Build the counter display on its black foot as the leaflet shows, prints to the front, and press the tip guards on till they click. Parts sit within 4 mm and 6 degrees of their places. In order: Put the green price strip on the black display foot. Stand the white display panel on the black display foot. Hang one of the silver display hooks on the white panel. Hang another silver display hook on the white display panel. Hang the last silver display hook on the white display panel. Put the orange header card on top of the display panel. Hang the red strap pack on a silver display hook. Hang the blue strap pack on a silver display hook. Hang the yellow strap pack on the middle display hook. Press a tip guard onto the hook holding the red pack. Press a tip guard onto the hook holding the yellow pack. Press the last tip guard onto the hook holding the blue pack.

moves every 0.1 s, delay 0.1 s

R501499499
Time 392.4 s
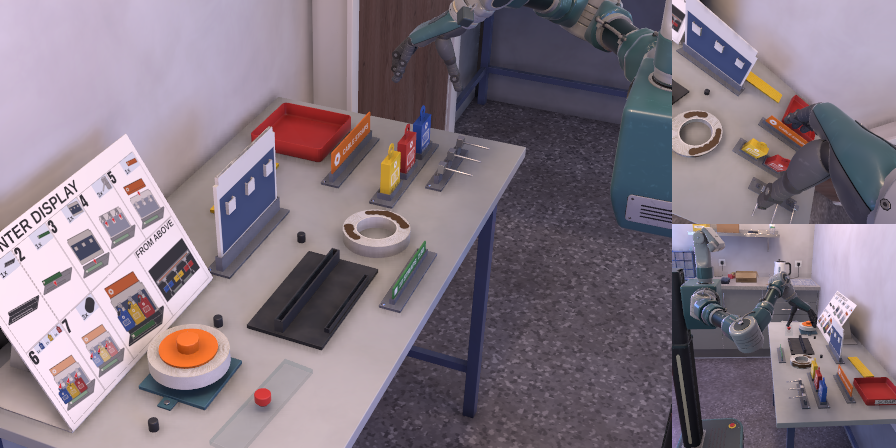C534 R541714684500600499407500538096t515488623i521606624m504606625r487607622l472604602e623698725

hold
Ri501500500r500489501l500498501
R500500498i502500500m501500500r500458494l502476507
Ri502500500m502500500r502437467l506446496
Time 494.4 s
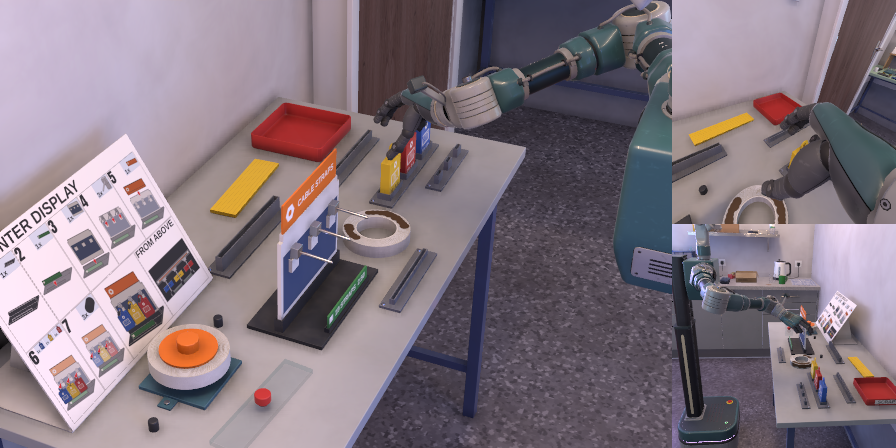C534 R524734668442580512488476596077t515501625i524592626m507592626r490541566l479539559e631682661

R528520543496515512500
R527520543496515512500
R526520542495515511500
R525521542495515511500e506500499
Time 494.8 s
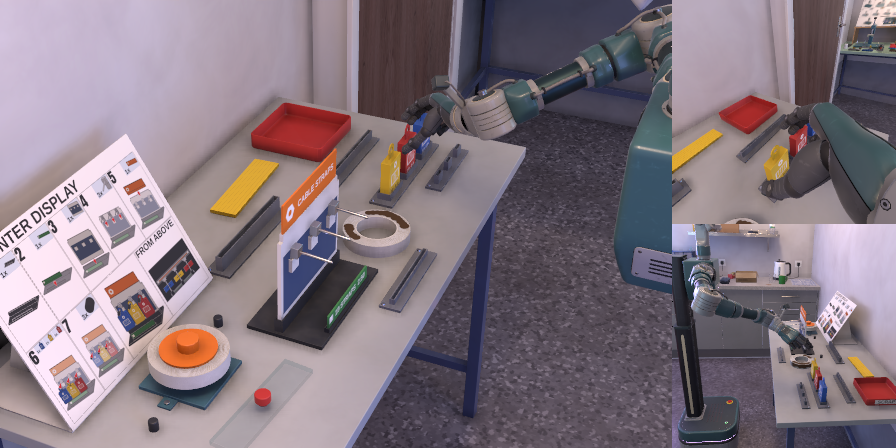C534 R535743687432570521513483598077t515501625i524592626m507592626r490541566l479539559e640683660

R521520538496513510500
R514516530498510508500
R508514523498508507500
R506513521498508506500e498516498
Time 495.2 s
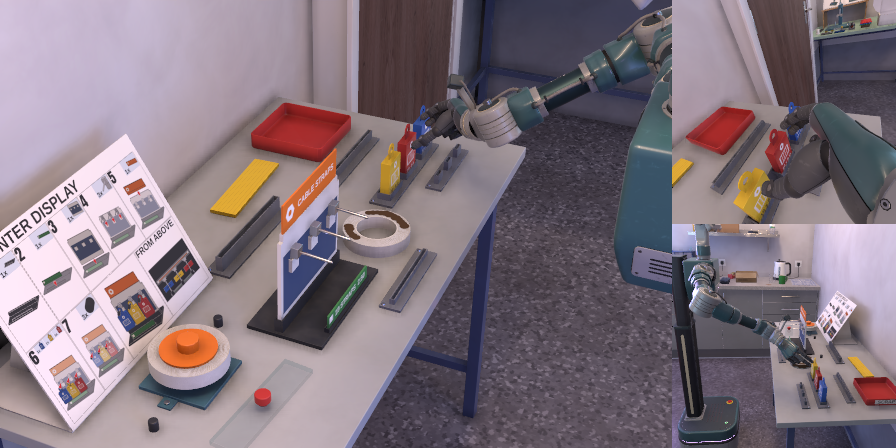C534 R543751703427562530532492595077t515501625i524592626m507592626r490541566l479539559e641684660

R502516521498507505500e499528495
R499521523498506505500e495532494
R496519518499505504500e490526495
R494512509e491519496
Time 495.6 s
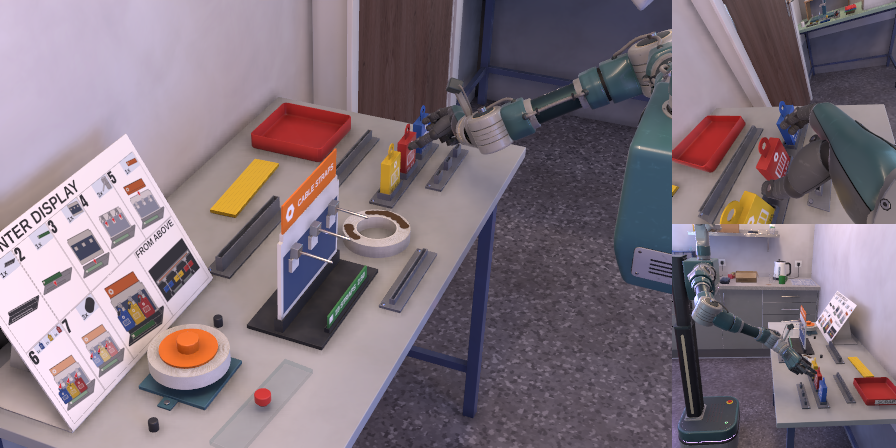C534 R543759713426557535541498591077t515501625i524592626m507592626r490541566l479539559e640694658

R495505501500501500500
hold
hold
R499502500m500499500
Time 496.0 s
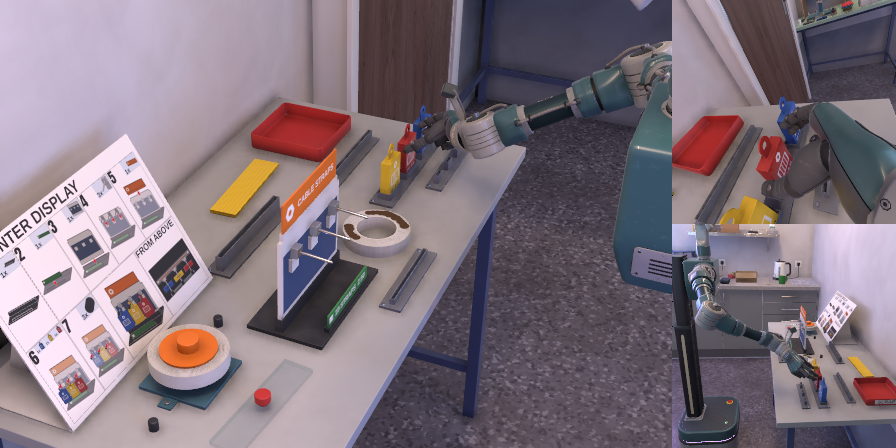C534 R541762715426557536542498591077t515501625i524592626m507592626r490541566l479539559e637699657

R496505501t500504500i500496500m500495500e496509497
R492508502e494515495
R491510503t500504500i500496500m500495500e492518494
R493508503t500504500i500496500m500495500e493515495
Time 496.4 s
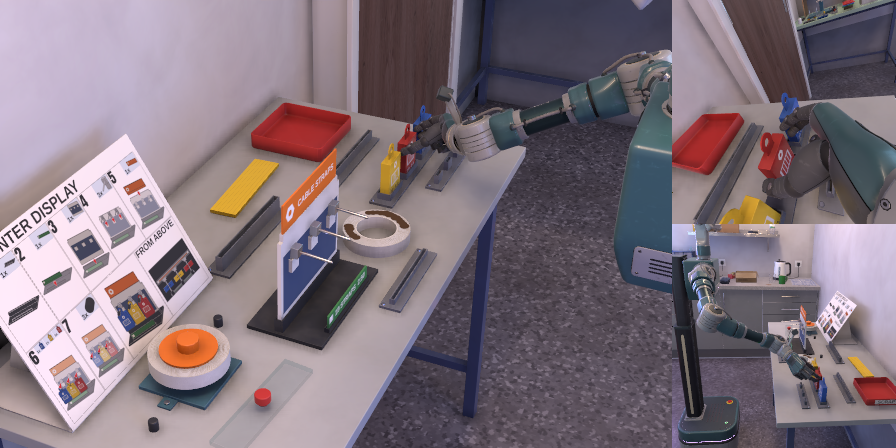C534 R539765716426557535542499591069t515504625i524589626m507588626r490541566l479539559e636702656

R496505501t500504500i500496500m500495500e495511496
R498502500t500504500i500496500m500495500
Rt500504500i500496500m500495500
R500499499t500504500i500496500m500495500
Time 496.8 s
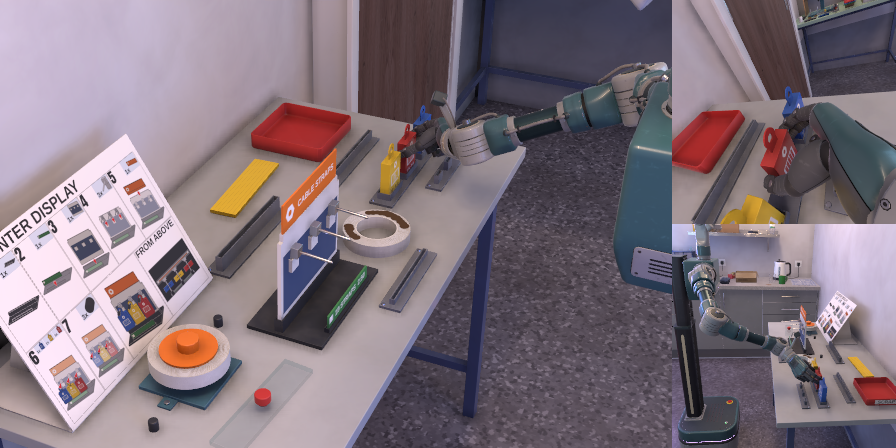C534 R537767717426557536542498591059t515509625i524584626m507582626r490541566l479539559e634707655

Rt500504500i500495500m500495500
Rt500499500i500495500m500500499
Ri500495500
Rt500505499i500499499m500497499r500500499
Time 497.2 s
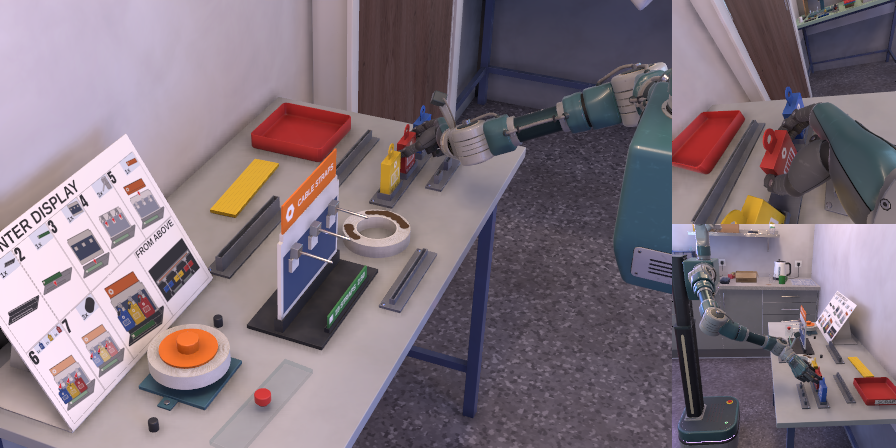C534 R537767717426557536542498591056t515509625i524579626m507580625r490541566l479539559e633707655

Rt501513499i499497499m500494499r500500497l500500498
R500496498t501517499i499495499m500492499
R501492498t501515499i499494500r500500497l501500497e503501499
R501487499t501515499i500492500m499491499r500500497e506501499
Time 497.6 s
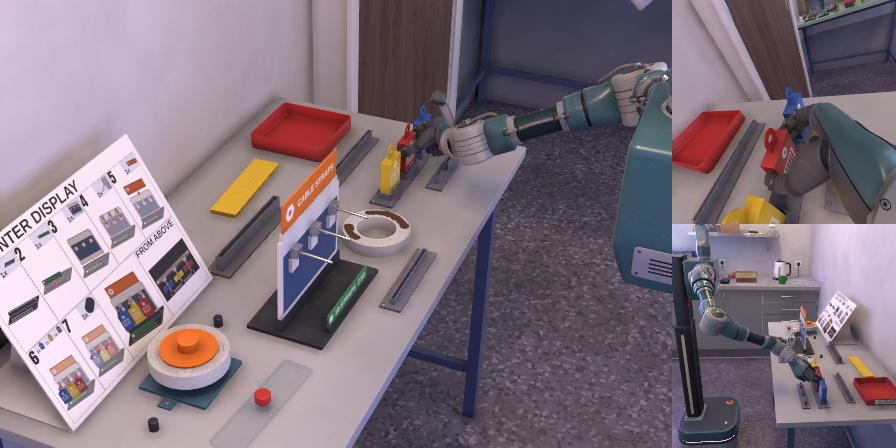C534 R537766717426557536542498591053t515512624i523580625m507579625r490541564l479539558e633707655

R501484499500499500500m499490498r500500497l501500498e506501499
R500484499r500500497l500500498e506500499
R501488499e504501499
Rm500492498r500501497l500500498e501501500
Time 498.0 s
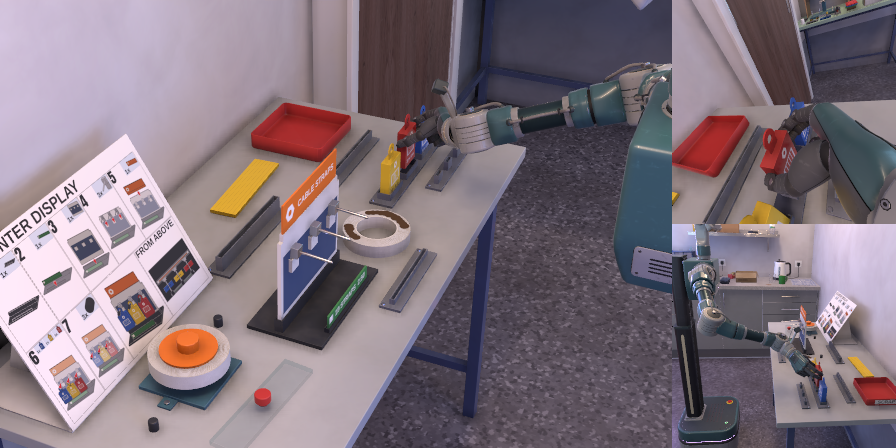C534 R537760717426557535542499591053t515511625i524579626m506578625r490540560l479539555e636707654

hold
Rt500516498r500501497l500501498
hold
hold
R500498498r499501499l500501499e500508496
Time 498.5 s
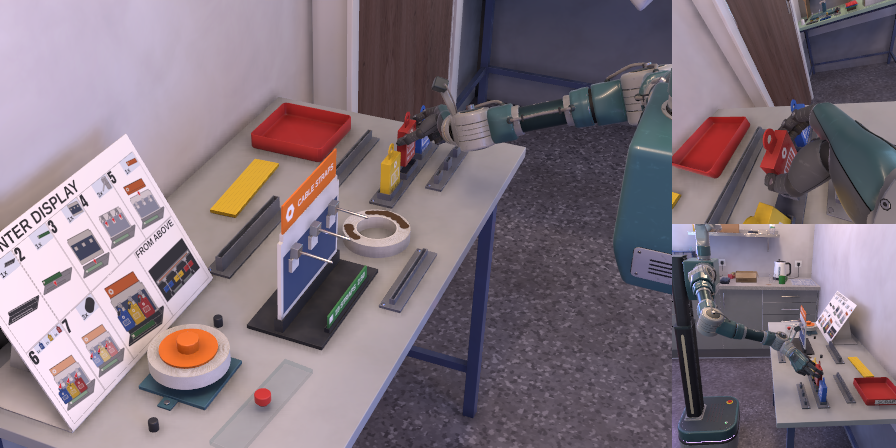C534 R537760717426557535542498591053t515511624i524579626m506578625r490541557l479540552e637707654

Re502516492
Re502521490
Re501523488
Re500523487
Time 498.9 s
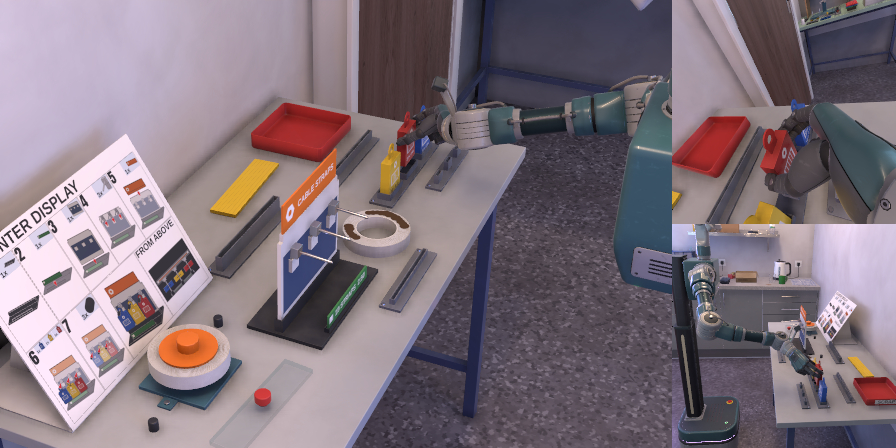C534 R537759717426557535542499591053t515511624i524579626m506578625r490542556l478541551e638712652

Re499523486
Re497524485
Re496524483
Re494525482
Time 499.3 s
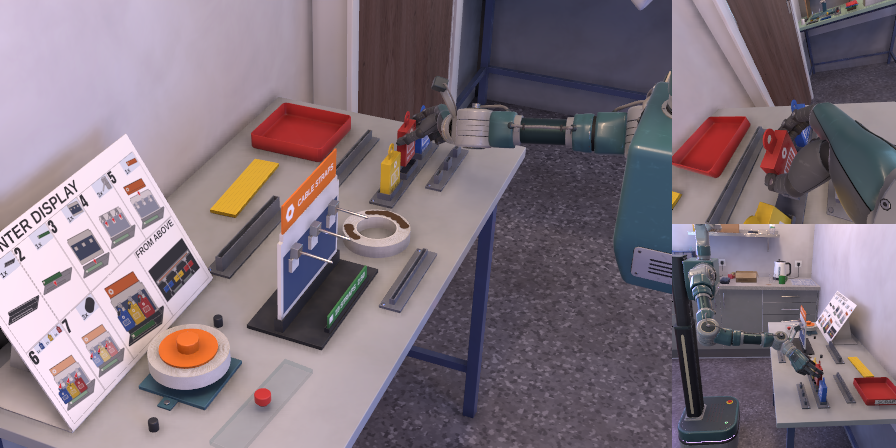C534 R537759717426557535542498591053t515511624i524579626m506578625r489542556l478541551e638722646

Re492524482
hold
R500499499
hold
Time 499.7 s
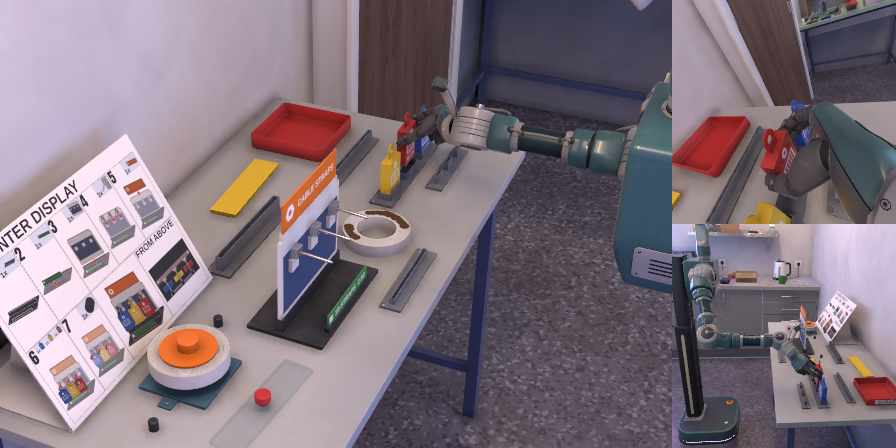C534 R537759717426557535542498591053t515511624i524579626m506578625r489542556l478541551e636730639

hold
hold
R506495495
R514491492
R525484488
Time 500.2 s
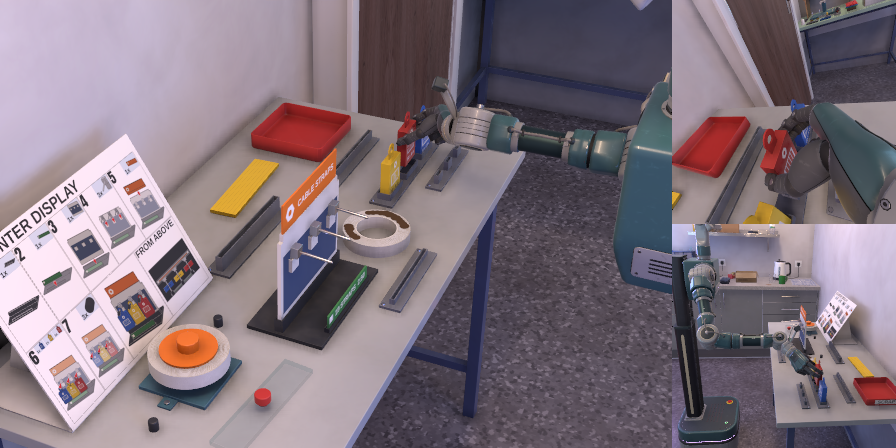C534 R538759716426557535542498591053t515511624i524579626m506578625r490542556l478541551e637730639

R533478484
R539475482
R542474481
R542475481e546475496
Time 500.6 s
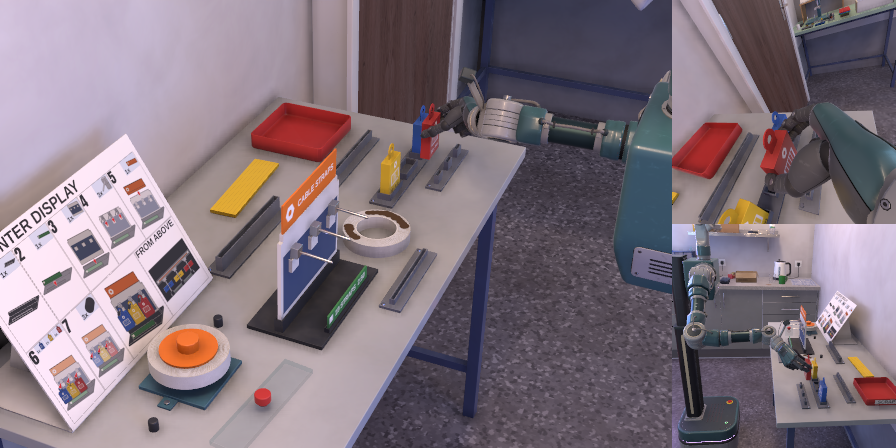C534 R551751711426557535542498591053t515511624i524579626m506578625r490542556l478541551e652725639

R540477482500501500500e542478492
R531483481e531488488
R518491477e520498487
R500499468t502515499i499493499r500501499e505507490
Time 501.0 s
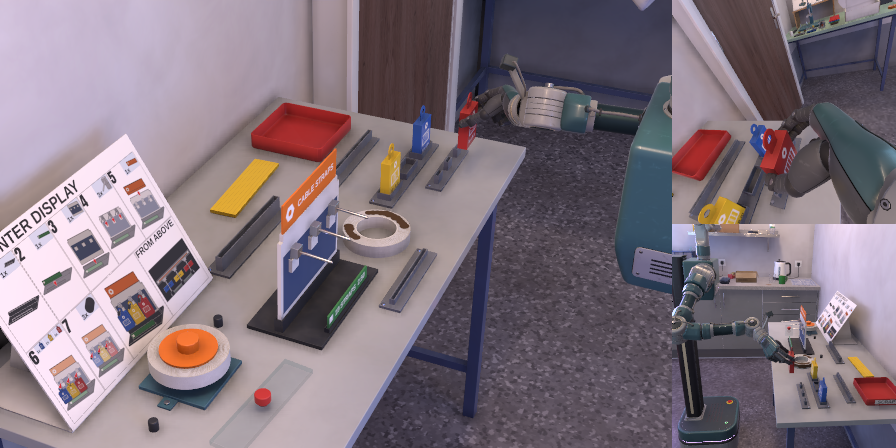C534 R567742703426557536543498590053t515511624i524579626m506578625r490542556l478541551e670717636

R484505461499501500500e492515494
R475507456e483519496
R473508455500500500500e479523495
R473508454e477525493
